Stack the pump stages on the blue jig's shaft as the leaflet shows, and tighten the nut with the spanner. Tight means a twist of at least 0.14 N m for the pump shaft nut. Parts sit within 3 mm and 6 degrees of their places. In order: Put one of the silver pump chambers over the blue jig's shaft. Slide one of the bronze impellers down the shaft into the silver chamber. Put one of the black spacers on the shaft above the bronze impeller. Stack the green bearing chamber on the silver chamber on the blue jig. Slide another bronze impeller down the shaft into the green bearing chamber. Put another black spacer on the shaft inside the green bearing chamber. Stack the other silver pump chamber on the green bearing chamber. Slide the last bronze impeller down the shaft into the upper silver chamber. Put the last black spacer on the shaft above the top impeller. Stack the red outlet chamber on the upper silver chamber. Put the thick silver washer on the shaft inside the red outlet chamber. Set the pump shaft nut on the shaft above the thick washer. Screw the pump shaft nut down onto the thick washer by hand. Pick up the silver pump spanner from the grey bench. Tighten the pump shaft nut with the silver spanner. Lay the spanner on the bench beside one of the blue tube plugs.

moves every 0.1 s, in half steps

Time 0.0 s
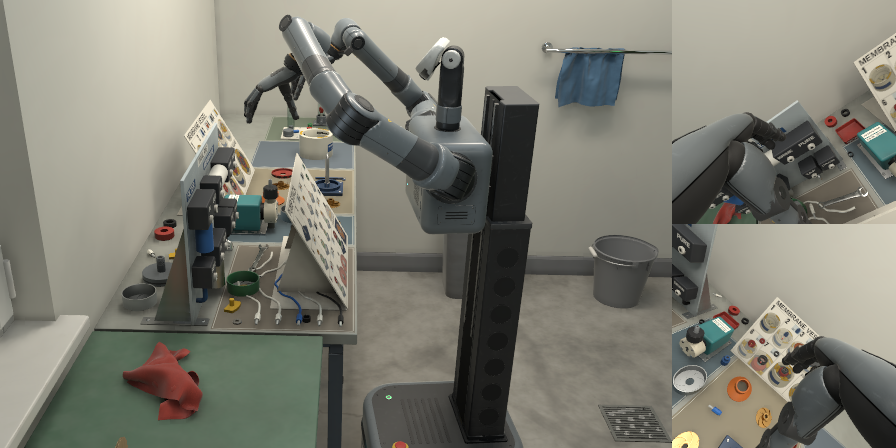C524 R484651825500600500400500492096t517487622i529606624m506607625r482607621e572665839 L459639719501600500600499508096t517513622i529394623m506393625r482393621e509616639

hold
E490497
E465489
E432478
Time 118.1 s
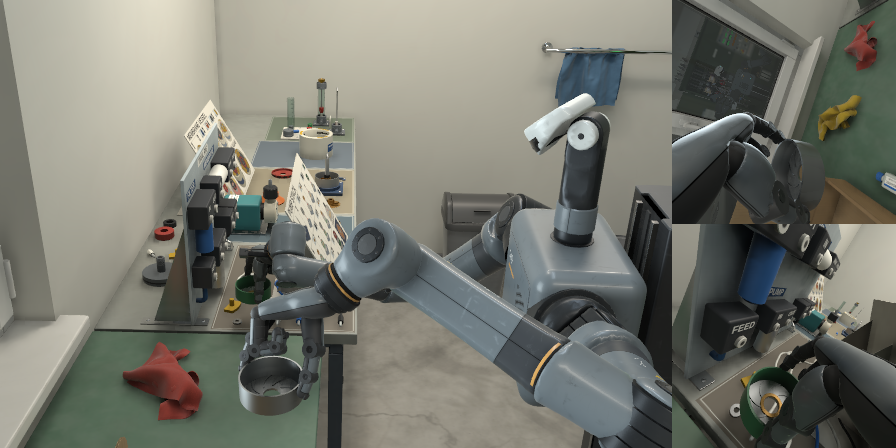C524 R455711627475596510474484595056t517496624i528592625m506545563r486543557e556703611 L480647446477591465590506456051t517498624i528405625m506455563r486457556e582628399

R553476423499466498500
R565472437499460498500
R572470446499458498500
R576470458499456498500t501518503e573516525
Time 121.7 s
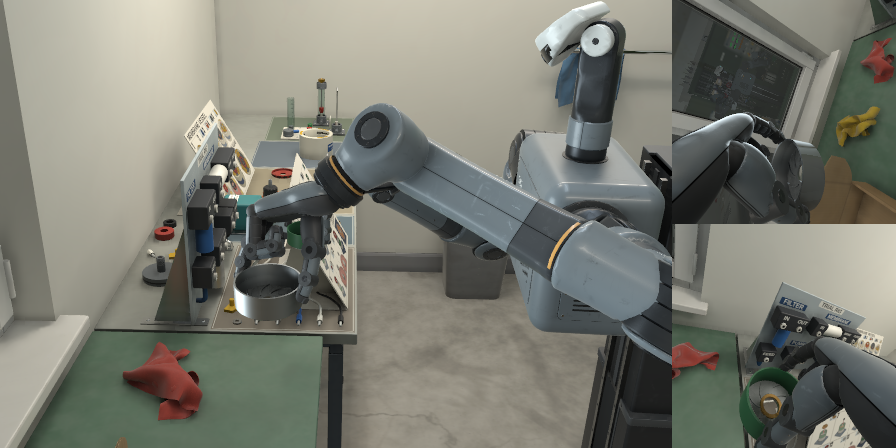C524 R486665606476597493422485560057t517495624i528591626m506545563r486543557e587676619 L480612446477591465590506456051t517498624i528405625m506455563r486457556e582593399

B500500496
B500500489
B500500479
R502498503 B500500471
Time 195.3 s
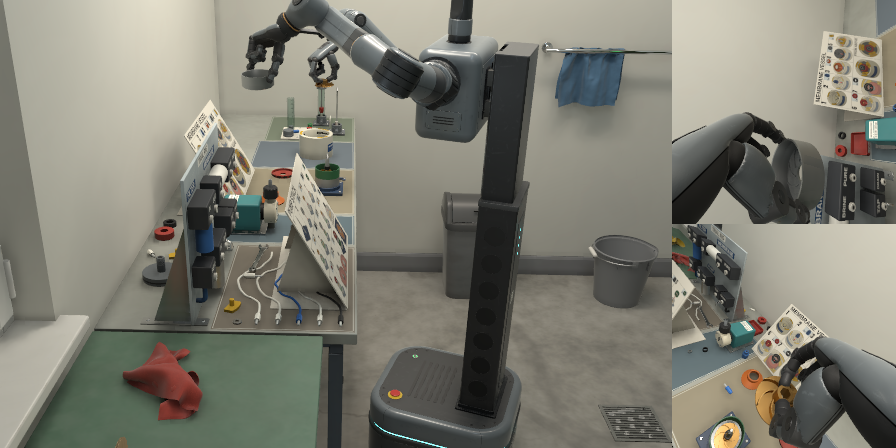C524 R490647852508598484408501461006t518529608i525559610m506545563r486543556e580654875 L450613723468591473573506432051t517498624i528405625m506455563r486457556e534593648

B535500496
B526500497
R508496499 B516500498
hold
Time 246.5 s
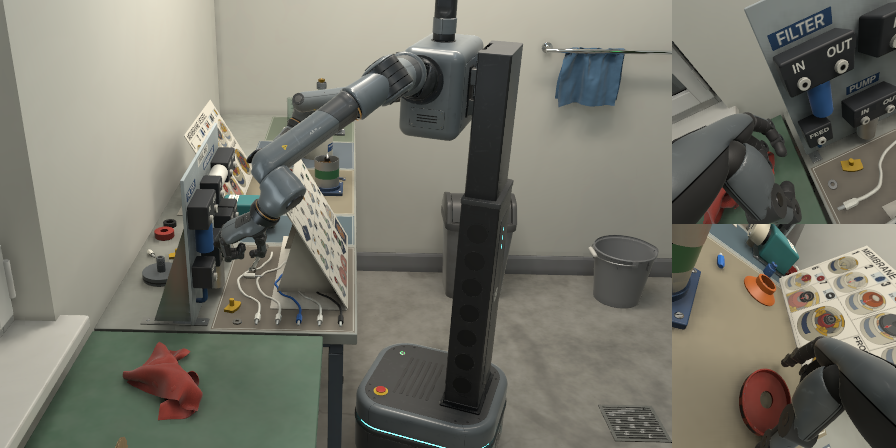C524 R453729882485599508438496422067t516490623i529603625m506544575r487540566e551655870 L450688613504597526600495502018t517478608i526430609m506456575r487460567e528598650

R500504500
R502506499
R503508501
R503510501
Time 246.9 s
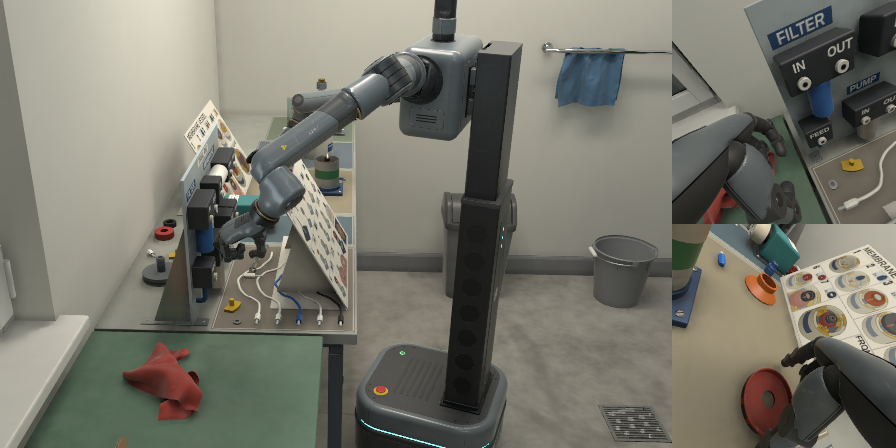C524 R453730882485599508438496422067t516490623i529603625m506544575r487540566e551655870 L450689613504597526600495502018t517478608i526430609m506456575r487460567e528598650

R500510500
R500510500
R498508501
R500508500
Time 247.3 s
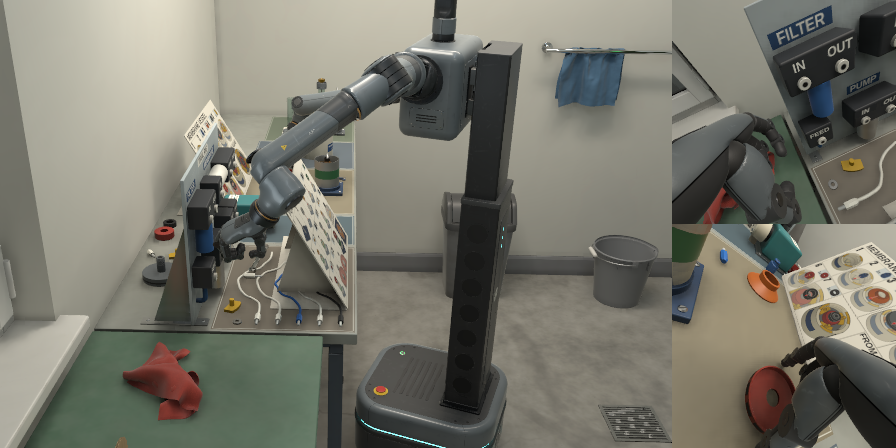C524 R453733882485599508438496422067t516490623i529603625m506544575r487540566e549655868 L450689613504597526600495502018t517478608i526430609m506456575r487460567e528598650

R500510500
R502510499
R500508500
R501508502
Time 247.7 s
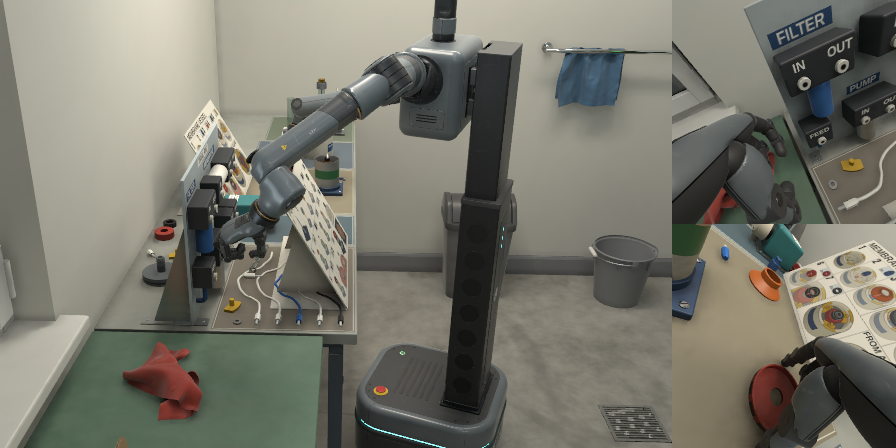C524 R453735882485599507438496422067t516490623i529603625m506544575r487540566e548655867 L450689613504597526600495502018t517478608i526430609m506456575r487460567e528598650

R500502500
R502498499
hold
R501500502
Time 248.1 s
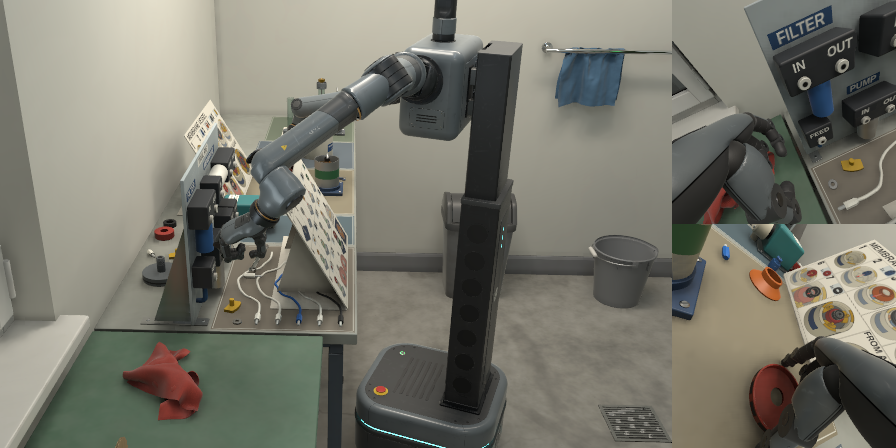C524 R453735882485599508438497422067t517490622i529603625m506544575r487540566e548655867 L450689613504597526600495502018t517478608i526430609m506456575r487460567e528598650

Rt500501501
Rt500509501i499495500
hold
Rt500505501i499495500
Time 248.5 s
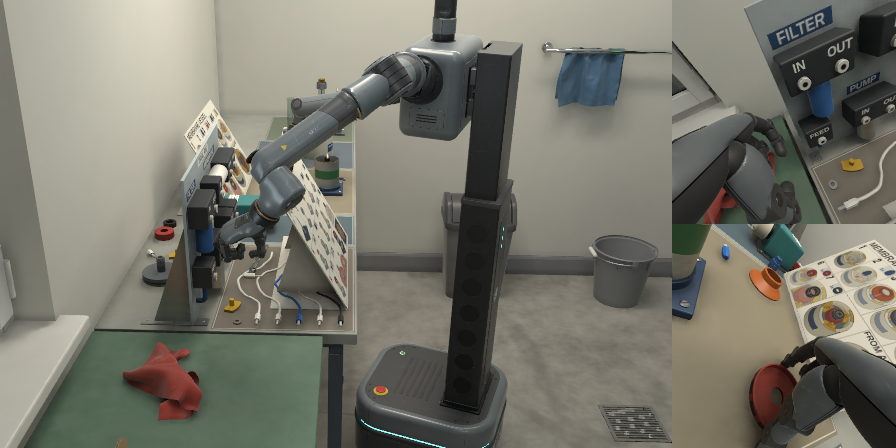C524 R453734882485599508438496422062t516493623i528599625m506544575r487540566e548655867 L450689613504597526600495502018t517478608i526430609m506456575r487460567e528598650

Ri499495500
Rt500495500i499494500
Rt501497499i500498500
Rt501504501i500494501m500500499r500500499
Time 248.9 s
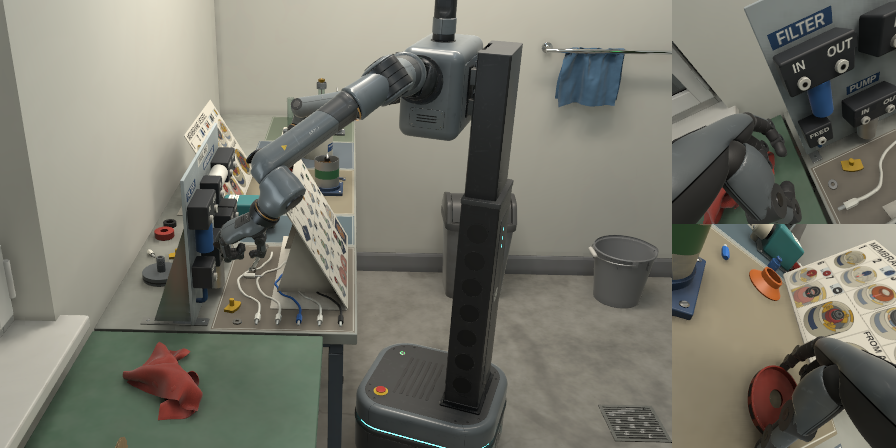C524 R453734882485599508438497422059t516493624i528593625m506544575r487540566e548655867 L450689613504597526600495502018t517478608i526430609m506456575r487460567e528598650

Rt501515502i499486501m500500497r500500497
Rt501518502i499482500
Rt500516502i499484500m500500497r500500497
Rm500500497r500500497
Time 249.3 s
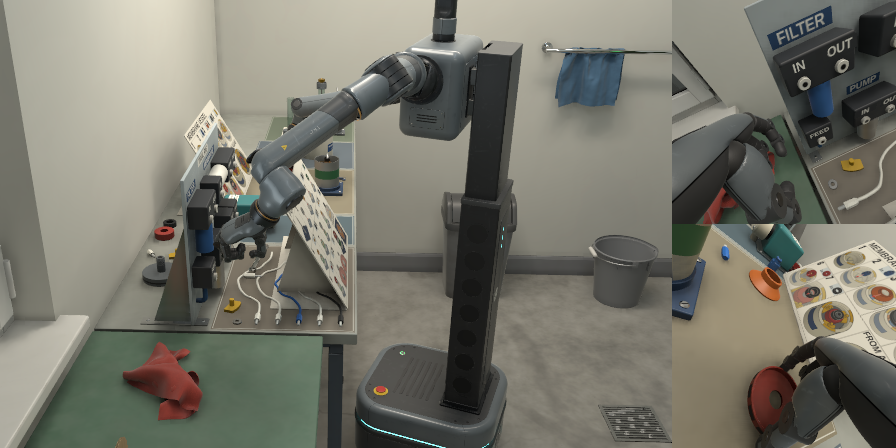C524 R453734882485599508438496422054t516497624i528591625m506544572r487540564e548655867 L450689613504597526600495502018t517478608i526430609m506456575r487460567e528598650

Rt501516502i499485500m500500497r500500497
Rm500500497r500500497
hold
Rm500500497r500501497
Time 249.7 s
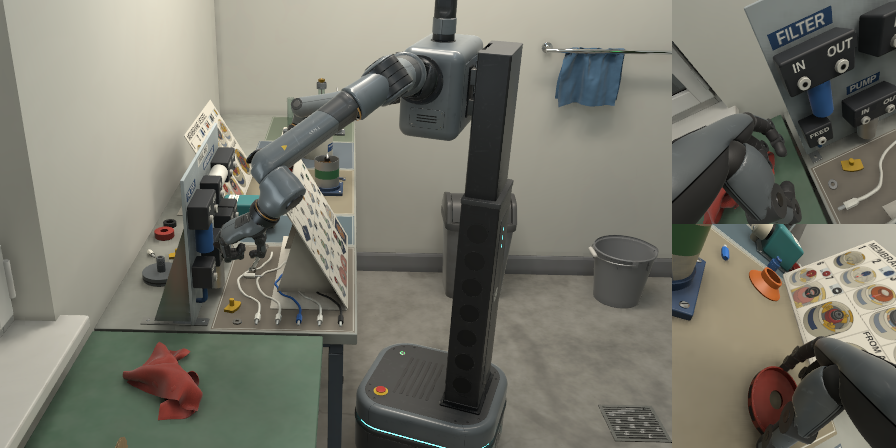C524 R453734882485599507438496422054t516497624i528591625m506544568r487540560e548655867 L450689613504597526600495502018t517478608i526430609m506456575r487460567e528598650

R500494500
R500482500
R501464497t503515502m500500497r500501499
R506450492e537492534
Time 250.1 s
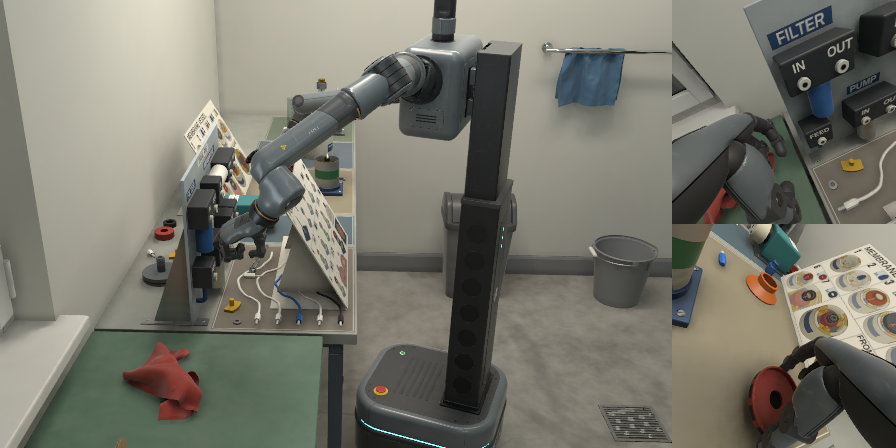C524 R453731882485599508438497422054t516497624i528591625m506544566r487541558e551655870 L450689613505597526600495502018t517478608i526430609m506456575r487460567e528598650

R520438478499496503500e555490542
R539432459498490501500
R552426444500486500500
R559424433500480500500
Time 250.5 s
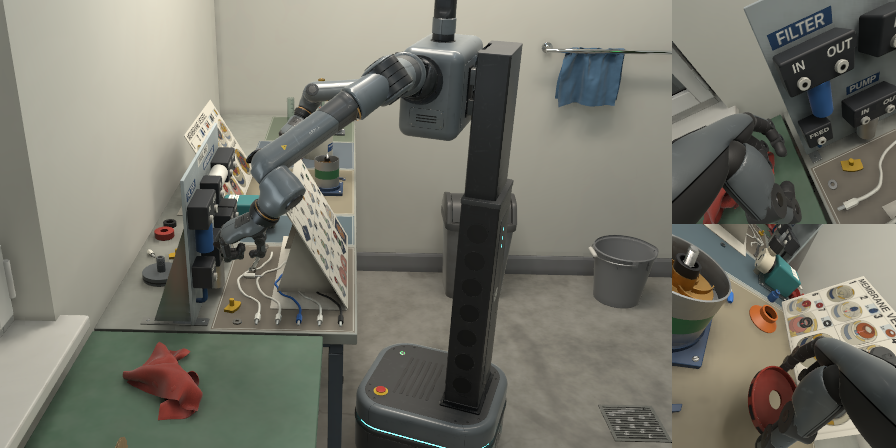C524 R462715872484598507444497417054t517497624i528591625m506544564r487542557e566653879 L450689613505597526600495502018t517478608i526430609m506456575r487460567e528598650

R562424430498478501500 L500500500
R559426433497478499500
R555434439497480499500
R549442445497486499500
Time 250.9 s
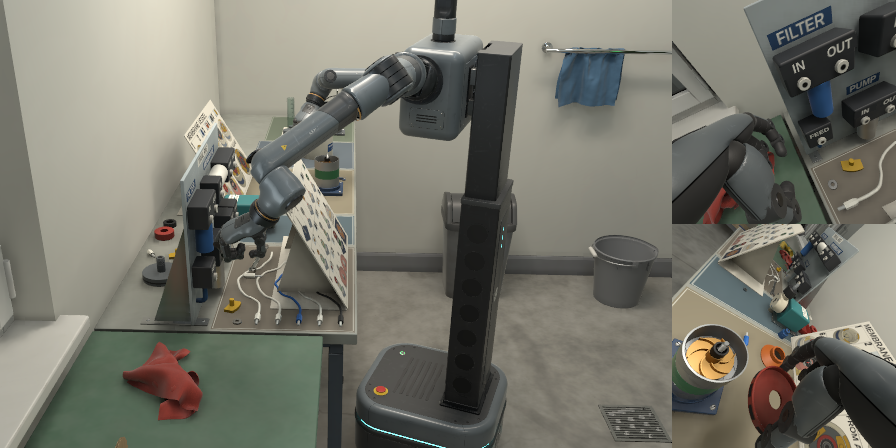C524 R474701859483598504457496410054t517497624i528591625m506544564r487542557e578648885 L450689613504597526600495502018t517478608i526430609m506456575r487460567e528598650

R540464457499492498500
R524488473500496500500
R512502485
hold
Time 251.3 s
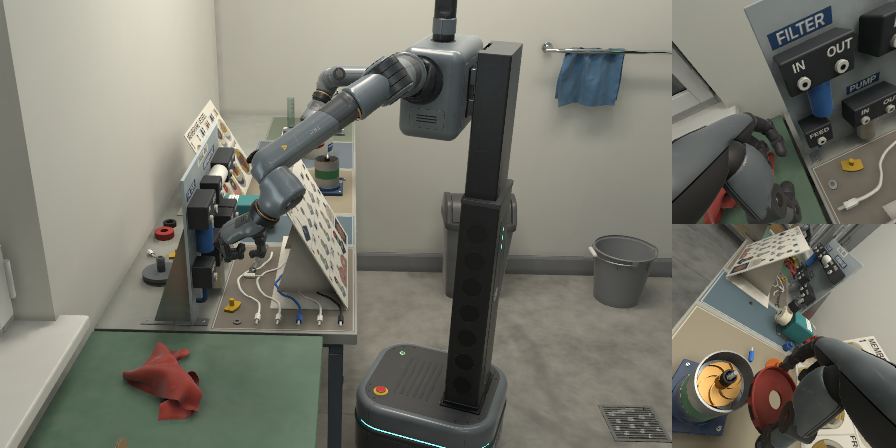C524 R480697852483598504460496408054t517497624i528591625m506544564r487542557e583647886 L450689613504597526600495502018t517478608i526430609m506456575r487460567e528598650

hold
hold
R502498499e501494504
R511500494e510492505
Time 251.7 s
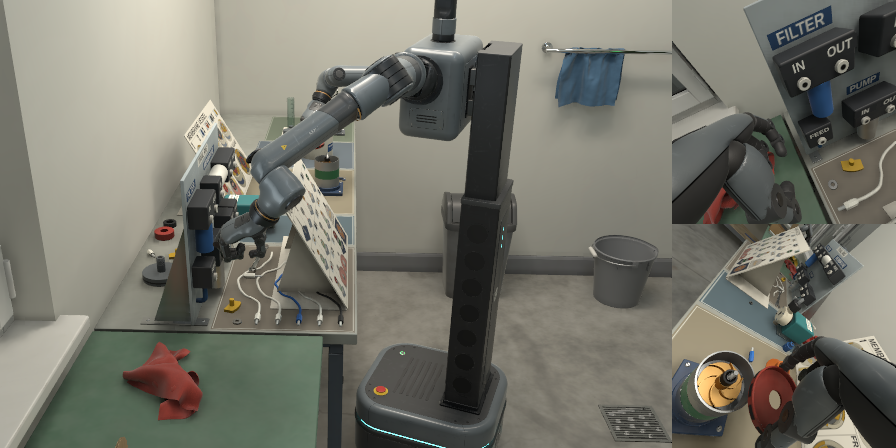C524 R481697852483598503460496408054t517497624i528591625m506544564r487542557e583646886 L450689613504597526600495502018t517478608i526430609m506456575r487460567e528598650

R521502488501500502500t501516502m500501500r500501499
R536504481499500504500
R546504474499500504500
R548508473501500504500
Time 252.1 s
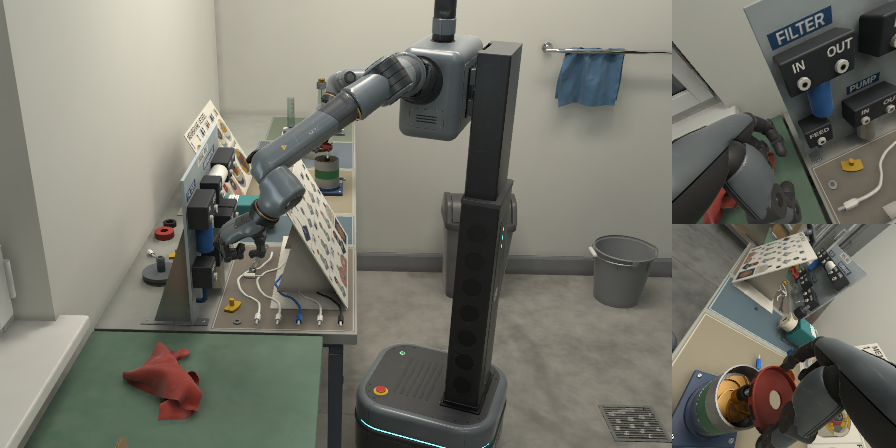C524 R489699848480598504460495408054t516497624i528591625m506545564r486543556e590645887 L450689613504597526600495502018t517478608i526430609m506456575r487460567e528598650

R541510477501500504500
R525516487
R509520495
R502520499
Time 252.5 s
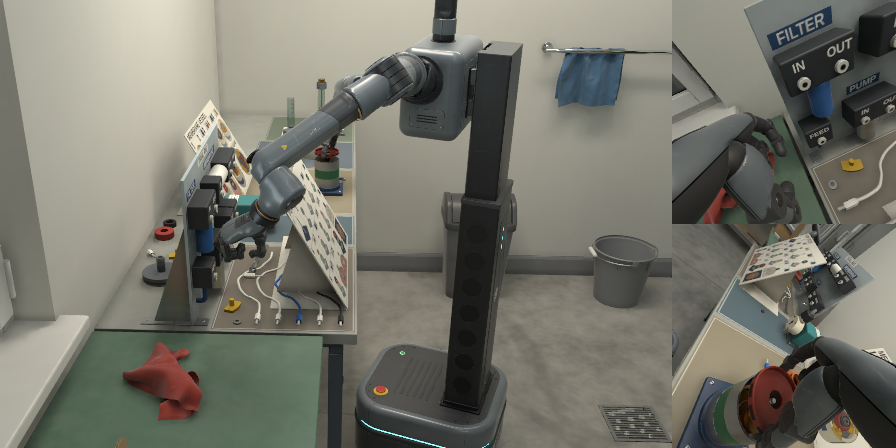C524 R493703845479598504460495408054t516497624i528591625m506545564r486543556e596644887 L450689613504597526600495502018t517478608i526430609m506456575r487460567e528598650

R500518500
R500518500
R502516499
R502514499
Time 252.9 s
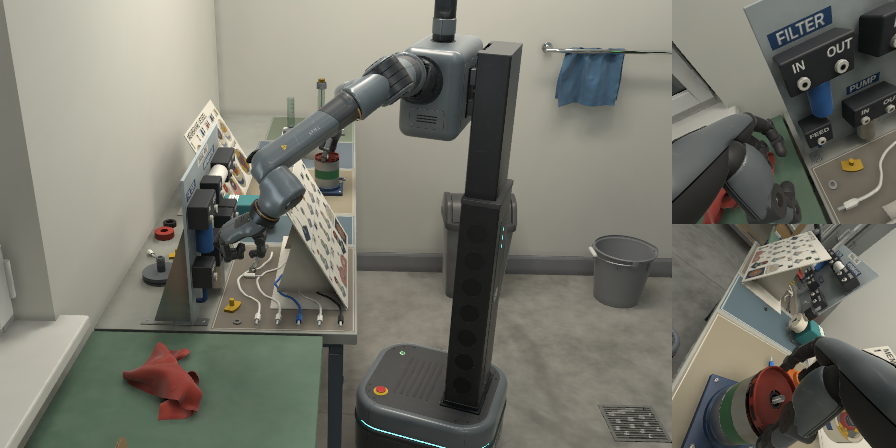C524 R493706845479598504460495408054t516497624i528591625m506545564r486543556e596646886 L450689613504597526600495502018t517478608i526430609m506456575r487460567e528598650

R500512500
R500508500
hold
R500502500
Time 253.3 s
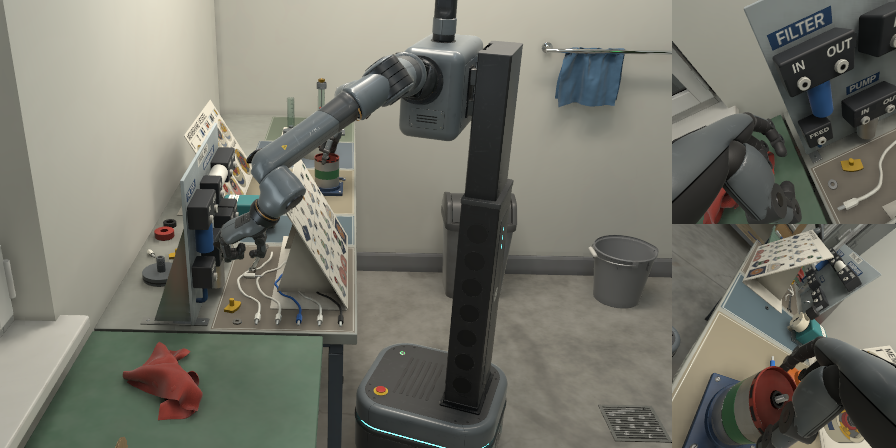C524 R493708845479598504460495408054t516497624i528590625m506545564r486543556e596647886 L450689613504597526600495502018t517478608i526430609m506456575r487460567e528598650

hold
hold
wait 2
L499498498497500499500
L496494495
